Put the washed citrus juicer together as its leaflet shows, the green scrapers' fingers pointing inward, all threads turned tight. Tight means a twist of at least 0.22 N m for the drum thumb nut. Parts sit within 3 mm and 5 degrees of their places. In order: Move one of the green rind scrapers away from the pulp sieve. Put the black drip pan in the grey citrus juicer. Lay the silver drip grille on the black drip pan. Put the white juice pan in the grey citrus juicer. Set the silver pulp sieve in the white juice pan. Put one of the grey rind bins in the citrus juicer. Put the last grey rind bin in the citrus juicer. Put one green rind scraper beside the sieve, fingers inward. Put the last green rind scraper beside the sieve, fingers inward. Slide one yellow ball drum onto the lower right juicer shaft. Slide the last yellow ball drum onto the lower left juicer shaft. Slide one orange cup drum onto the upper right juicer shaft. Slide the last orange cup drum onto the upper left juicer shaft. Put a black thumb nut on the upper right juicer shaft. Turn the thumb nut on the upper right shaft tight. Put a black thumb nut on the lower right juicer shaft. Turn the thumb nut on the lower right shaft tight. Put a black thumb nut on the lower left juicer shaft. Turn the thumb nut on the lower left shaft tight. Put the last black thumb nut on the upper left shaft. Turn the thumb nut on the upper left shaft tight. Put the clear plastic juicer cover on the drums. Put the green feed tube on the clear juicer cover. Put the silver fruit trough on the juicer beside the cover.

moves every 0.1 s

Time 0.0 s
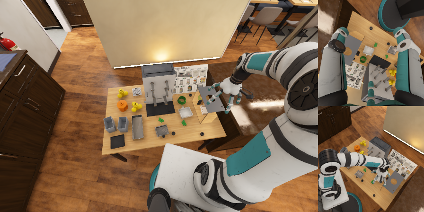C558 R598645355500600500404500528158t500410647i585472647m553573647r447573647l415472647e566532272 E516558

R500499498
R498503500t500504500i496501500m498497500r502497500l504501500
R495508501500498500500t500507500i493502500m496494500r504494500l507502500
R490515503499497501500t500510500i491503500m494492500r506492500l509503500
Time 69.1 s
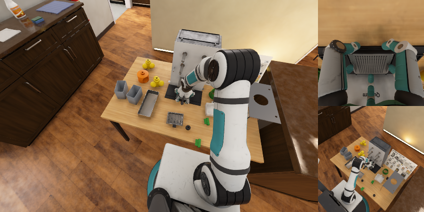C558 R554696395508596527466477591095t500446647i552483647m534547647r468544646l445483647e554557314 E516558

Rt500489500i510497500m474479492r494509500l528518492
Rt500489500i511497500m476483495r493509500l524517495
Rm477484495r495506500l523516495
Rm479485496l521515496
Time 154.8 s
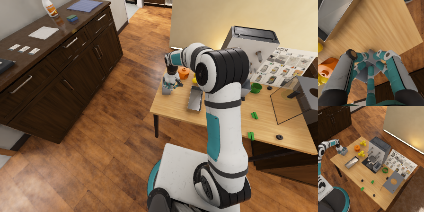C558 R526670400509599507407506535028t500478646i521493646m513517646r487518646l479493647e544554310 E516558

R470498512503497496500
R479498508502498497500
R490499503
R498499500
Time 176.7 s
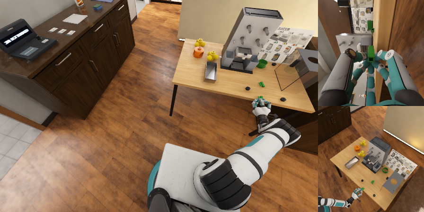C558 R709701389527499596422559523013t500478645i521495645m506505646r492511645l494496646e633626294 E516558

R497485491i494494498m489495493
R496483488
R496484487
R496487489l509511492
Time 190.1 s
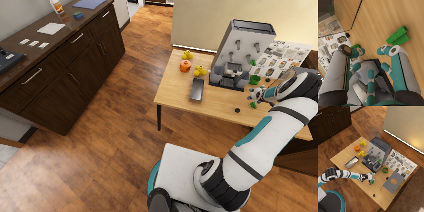C558 R690682390548567557412530538058t500463647i535489647m522530646r478530647l465489646e609569303 E516558

hold
B501499500
B506493500
B515482500
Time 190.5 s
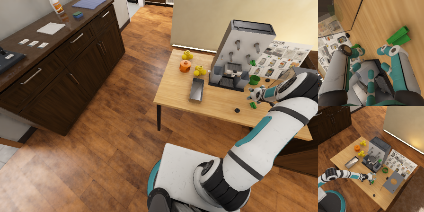C558 R690682390548567557413530538058t500463647i535489647m522530646r478530647l465489646e611569303 E516558

B523473500
B525471501
R501500499 B520478501
B510489500
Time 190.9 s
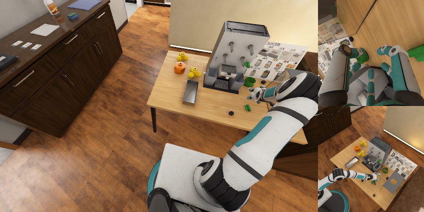C558 R689684390547567557412530538058t500463647i535489647m522530646r478530647l465489646e608569302 E516558

hold
hold
hold
hold
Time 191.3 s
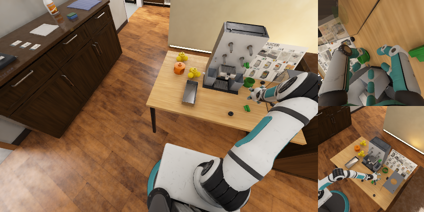C558 R690682390548567557413530538058t500463647i535489647m522530646r478530647l465489646e610569303 E516558

hold
hold
hold
R499501496496504504500
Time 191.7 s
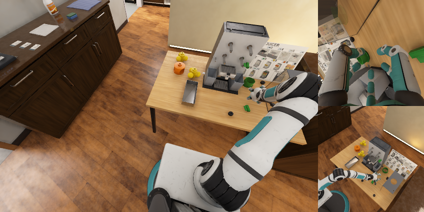C558 R690683390548567557413530538058t500463647i535489647m522530646r478530647l465489646e609569303 E516558

R499503493491507508500
R497503491489509510500
R495504489487511513500
R492504487486511516500
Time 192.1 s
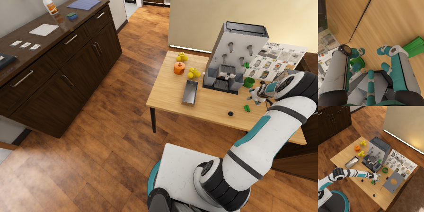C558 R689685386543582538414523546058t500463647i535489647m522530646r478530647l465489646e608569304 E516558

R489505484486511518500
R487505482486511520500
R487505481486511520500
R487503482488509519500
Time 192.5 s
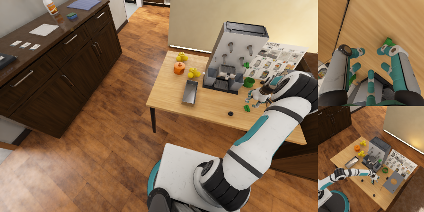C558 R683688378521597514418510557058t500463647i535488647m522530646r478530647l465489646e610574306 E516558

R488502484490507517500
R491501487492505513500
R494500490494504509500
hold
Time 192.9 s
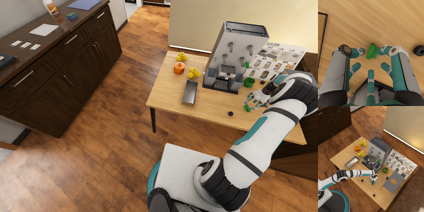C558 R678689372501600501422501563058t500463647i535488647m522530646r478530647l465489646e613580307 E516558

R498499498
R498499499500500501500
hold
hold
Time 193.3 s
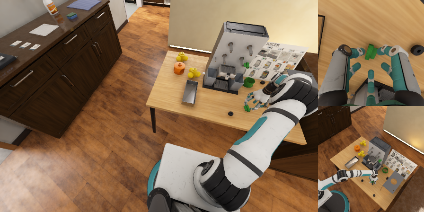C558 R678689372500600500423500563058t500463647i535488647m522530646r478530647l465489646e614580307 E516558

hold
R500504499
R500510499
R500515499
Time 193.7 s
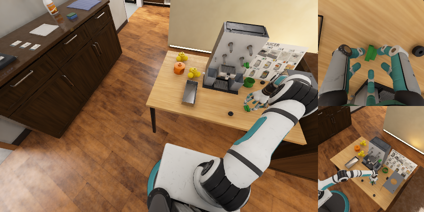C558 R678691371500600500422500563058t500463647i535488647m522530646r478530647l465489646e614582307 E516558

R499517499
R499519499
R499517500
R499512499
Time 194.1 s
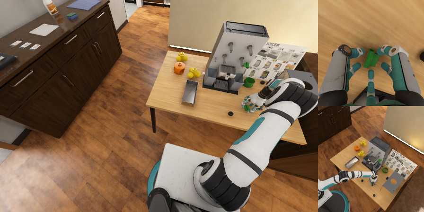C558 R678700371499600500422500563058t500463647i535488647m522530646r478530647l465489646e616586309 E516558

R500506499
R500502499
hold
hold
Rt500504500i496501500m498498500r502497500l503501500
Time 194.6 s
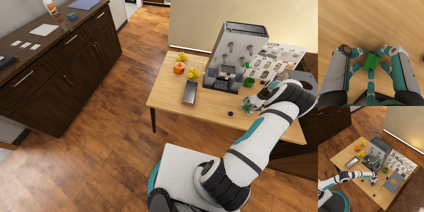C558 R678702371500600500422500563058t500463647i535488647m522530646r478530647l465489646e616587309 E516558

Rt500508500i493502500m496495500r504494500l506502500
Rt500510500i490503500m494492500r506492500l509503500
Rt500511500i489504500m493491500r507490500l511503500
Rt500506500i495502500m496494500r503495500l510503500
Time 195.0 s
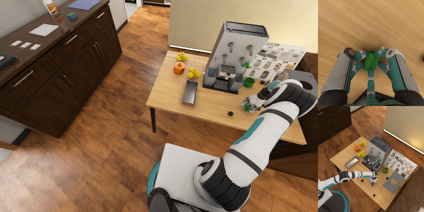C558 R678701371500600500422500563039t500474647i528490648m516522647r482524648l474492647e616587309 E516558

Rt500501500i500500499m497496500r500500499l505501500
R499501499500501500500t500506497i491503496m497495497r506492496l505502497
Rt500515493i479507490m489485491r513482490l516506491
Rt500522488i469510482m484477483r519474482l526509483
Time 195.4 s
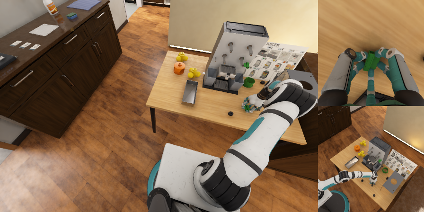C558 R678702371500600500423500564036t500476646i527491647m515520646r483523647l477492646e616587309 E516558

Rt500523487i467511480m482475481r521472480l528510482
R500498499l526510483
R500496500m482475481
R500492500i467511480r521473480l525511484
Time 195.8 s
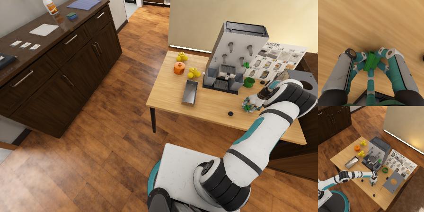C558 R678701371500600500423500564035t500477646i527491647m514520646r483522647l479492645e616587309 E516558

R499488500m482474480
R499485499
R499483499
R499484499
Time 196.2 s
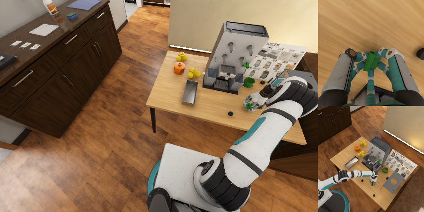C558 R678695371500600500423500564035t500477646i527491647m514520646r483522647l479492645e615583308 E516558

R500487499
R500491499r522474480l524512483
hold
hold
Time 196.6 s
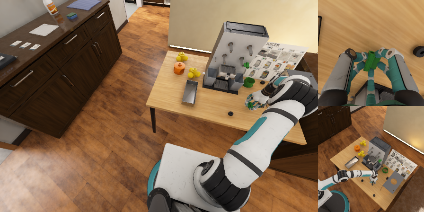C558 R678692371500600500423500564035t500477646i527491647m515520646r483523647l479492645e614581307 E516558

hold
R494497494500501500500
R488496488499502500500
R482493481499503500500r522473480l524513484
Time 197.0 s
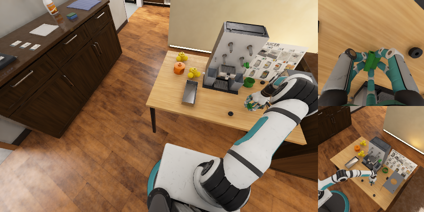C558 R675691369500600499424500565035t500477646i527491647m515520646r484523647l479492645e613578306 E516558

R476492475499504501500
R471491468499505501500
R467491464499505501500
R465492462499505501500
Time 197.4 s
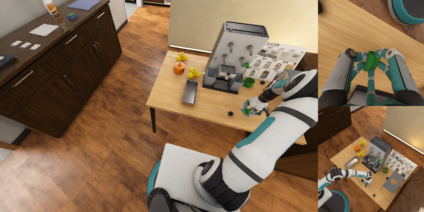C558 R661687354499600498429500571035t500477646i527491647m515520646r484523647l479493645e607563299 E516558

R464495461499506500500
R467501464500506500500
R471507469501506499500i467512480r522474480l523513485
R478513477501505499500
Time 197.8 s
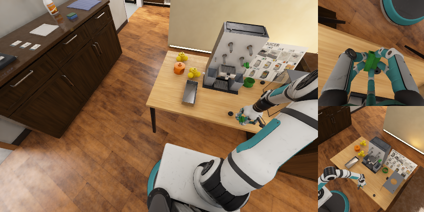C558 R649689340500600499436500577035t500477646i527491647m515520646r484523647l479493645e600552292 E516558

R486516485501503500500
R493515491500502500500t501520489i467513479
R497512496
R499506499
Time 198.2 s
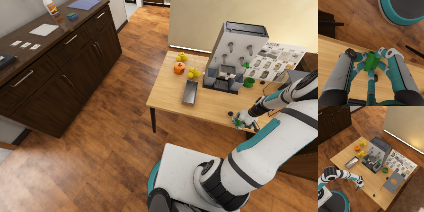C558 R645695336500600500438500579035t500477646i527491647m515520646r484524647l479493645e600552292 E516558

Rt501520489i468513479l522512485
hold
hold
Rt501519490m481475480r521474481l521512486
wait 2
R500502499501501501500
R500505498501501503500
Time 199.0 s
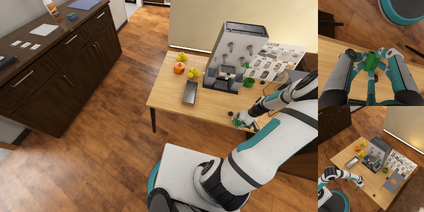C558 R645696336499600500439499579035t500477646i527491647m515520646r484524647l479493645e601553292 E516558

R501507498501501504500
R501508499501501504500t501518490i468513480l520513487
R501508499501501503500
R500507498501501503500
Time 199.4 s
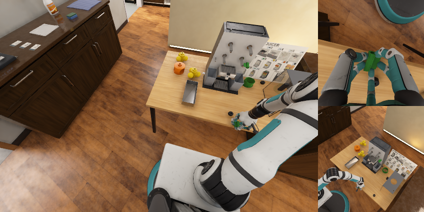C558 R645700336494600501440495580035t500477646i527491647m515520646r484524647l479493645e604556293 E516558

R500504499
R500503499
hold
Rt501518491i469513480
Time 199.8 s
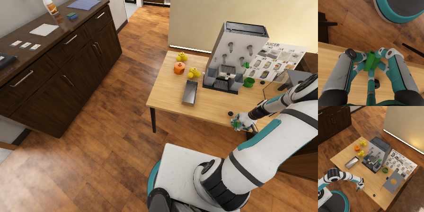C558 R645702336492600502441494580035t500477646i527491647m515520646r484524647l479493645e605557294 E516558

hold
Rt501518491l519512488
Rt501513493i475511486m485480486r516479487l515509491
Rt500505498i491504497m495493497r506493497l505503498
Rt500499500i500499500m500500501r500501500l499500500
